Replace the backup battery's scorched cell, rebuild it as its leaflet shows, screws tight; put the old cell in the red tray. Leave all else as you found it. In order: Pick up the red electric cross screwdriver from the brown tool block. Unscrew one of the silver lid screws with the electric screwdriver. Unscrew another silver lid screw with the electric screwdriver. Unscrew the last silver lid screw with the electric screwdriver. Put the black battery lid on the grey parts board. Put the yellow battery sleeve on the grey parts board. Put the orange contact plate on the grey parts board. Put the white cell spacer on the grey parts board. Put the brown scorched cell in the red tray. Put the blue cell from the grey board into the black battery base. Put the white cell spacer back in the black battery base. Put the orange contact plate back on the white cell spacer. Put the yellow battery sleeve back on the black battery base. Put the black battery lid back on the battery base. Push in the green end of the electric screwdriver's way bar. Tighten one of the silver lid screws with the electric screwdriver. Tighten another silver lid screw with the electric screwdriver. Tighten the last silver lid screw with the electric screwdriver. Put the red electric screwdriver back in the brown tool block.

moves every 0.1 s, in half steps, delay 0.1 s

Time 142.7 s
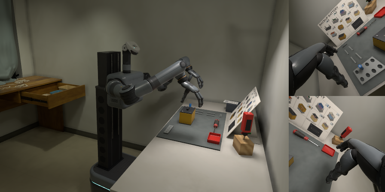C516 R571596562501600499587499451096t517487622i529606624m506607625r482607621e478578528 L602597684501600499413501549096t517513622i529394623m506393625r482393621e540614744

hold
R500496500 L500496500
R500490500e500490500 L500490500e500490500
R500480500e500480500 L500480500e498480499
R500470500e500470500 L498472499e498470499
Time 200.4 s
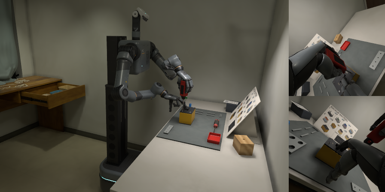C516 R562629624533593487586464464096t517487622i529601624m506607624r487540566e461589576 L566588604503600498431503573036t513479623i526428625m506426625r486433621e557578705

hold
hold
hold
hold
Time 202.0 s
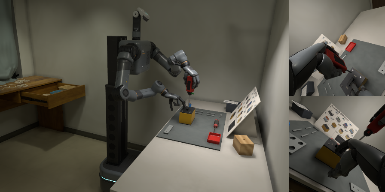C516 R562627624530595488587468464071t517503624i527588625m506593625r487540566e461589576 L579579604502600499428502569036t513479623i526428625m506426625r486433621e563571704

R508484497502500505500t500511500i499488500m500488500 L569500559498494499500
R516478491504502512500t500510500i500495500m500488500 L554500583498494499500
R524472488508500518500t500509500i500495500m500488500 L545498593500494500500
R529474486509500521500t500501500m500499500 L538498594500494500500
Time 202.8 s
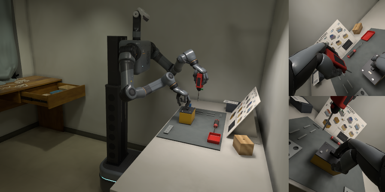C516 R571618619506600497592493461031t518524623i526570624m506572624r487540566e473590576 L601579638503600499419503558036t513479623i526428625m506426625r486433621e562574730

R559496476503500510500e555488496 L522500597500470500500
R541500484500500504500i500502500 L522502597502470501500
R514500492 L526504594502472501500
L540506584502476501500
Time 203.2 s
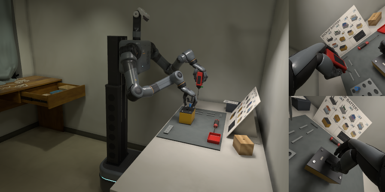C516 R581617615500600500592500461033t517522624i526571625m506572625r487540566e483588576 L606580657503600499409503541036t513479623i526428625m506426625r486433621e556575745

R498500499 L558508572500480500500
L579514552501484498500
L590518533503490499500e512496492
L595516526502494501500e518494481
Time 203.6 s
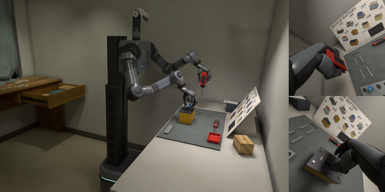C516 R581617615500600500592500461034t517522624i526572625m506572625r487540566e483588576 L621583674503600500403503526036t513479623i526428625m506426625r486433621e553574752

L593516525500494500500
L593516525499492497500
L593518525501492498500
L595516526501494498500
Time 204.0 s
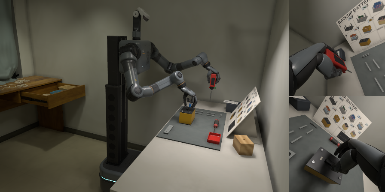C516 R581617614500600500592500461034t517522624i526572625m506572625r487540566e483588576 L642587680502600500402502521036t513479623i526428625m506426625r486433621e557572748

L589516524501494498500
L555508513t505468490
L516500502
hold
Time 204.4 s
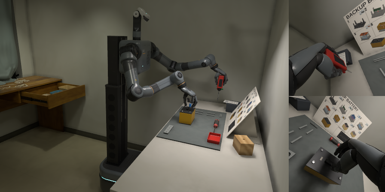C516 R581617614500600500592500461034t517522624i526572625m506572625r487540566e483588576 L657590684501600500402501517036t513479623i526428625m506426625r486433621e563568743

hold
hold
hold
L500498500
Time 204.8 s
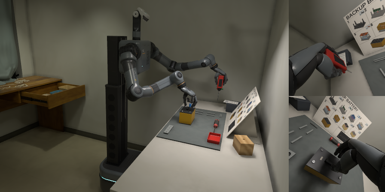C516 R581617614500600500592500461034t517522624i526572625m506572625r487540566e483588576 L657590684502600500402502517036t513479623i526428625m506426625r486433621e563568743

hold
hold
R497500501 L496494500
R497500501
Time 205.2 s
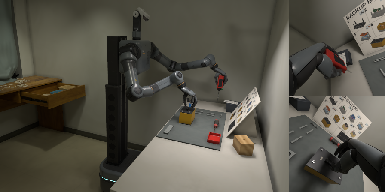C516 R581617614500600500592500461034t517522624i526572625m506572625r487540566e483588576 L657590684502600500402502517036t513479623i526428625m506426625r486433621e563568743

hold
hold
R497522501
R495542502
R497532503
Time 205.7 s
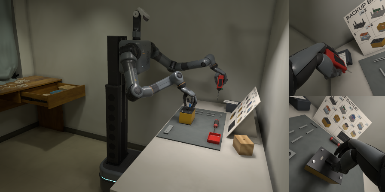C516 R580619615500600500592500461034t517522624i526572625m506572625r487540566e482588576 L656590684502600500402502517036t513479623i526428625m506426625r486433621e563568743

hold
R498500499
Rm500500499
Rt500505499i500497500m500496499
Rt500507500i500495500m500494500
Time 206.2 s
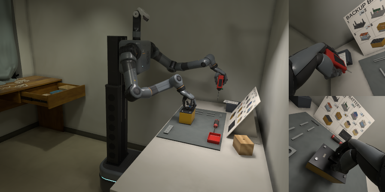C516 R580623615500600500592500461034t517521624i526572625m506572625r487540566e481589576 L656590684502600500402502517036t513479623i526428625m506426625r486433621e563568743

Rm500495500
Rt500504500i500495500m500495500
Rt500505500i500495500m500495500
Rt500505500i500495500m500495500
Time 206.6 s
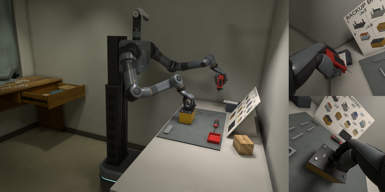C516 R580623615500600500592500461023t517528624i525567625m506566625r487540566e481589576 L656590684502600500402502517036t513479623i526428625m506426625r486433621e563568743

Rt500505500i500495500m500495500
Rt500500499i500495500m500495500
Ri500495500m500495500
Ri500495500m500499500
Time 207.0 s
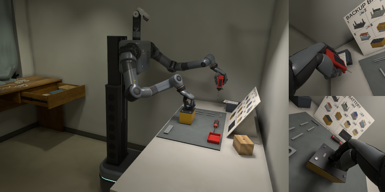C516 R580623615500600500592500461013t517531624i525561625m506560625r487540566e481589576 L656590684502600500402502517036t513479623i526428625m506426625r486433621e563568743

Ri499494500m500501500
Rt501505499i500498499m500497499
Rt502516496i499493497m500491497r500500498
Rt503526491i499489495m500487494r500500497
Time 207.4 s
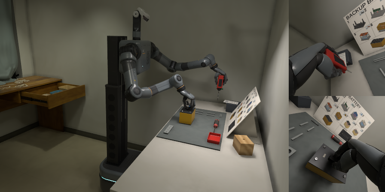C516 R580623615500600500592500461012t516529623i524557625m506558625r487540566e481589576 L656590684502600500402502517036t513479623i526428625m506426625r486433621e563568743

Rt503528489i499487494m500487493
R500498500t503528489i499486494m500486493r500500497
R500494500r500500497
R500490500
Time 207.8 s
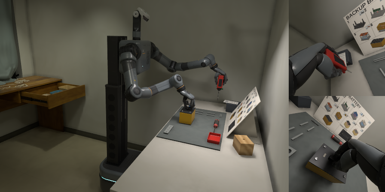C516 R580623615500600500592500461008t516532623i524557624m506556624r487540564e481589576 L656590684502600500402502517036t513479623i526428625m506426625r486433621e563568743

R500488500r500500497
R500488500
R498490499
R497490501r500501498
